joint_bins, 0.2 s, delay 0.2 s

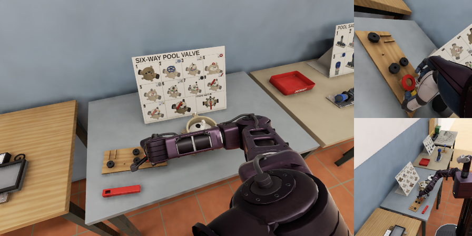R joints 37 51 -70 119 15 -76 79, 442 -166 864, 0 0 -100, 99 -16 0, 32, tips 13 9 92, 13 71 93, 5 36 62, -8 33 54, -18 33 48. Torso joints 736. Base. Camera 113 -50 1455, 53 -40 -75, -61 -79 0

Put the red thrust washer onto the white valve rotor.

130 130 130 133 132 124 127 104 128 128 128 128 128 128 128 128 128 128 129 129 128 128 128 128 128 128 128
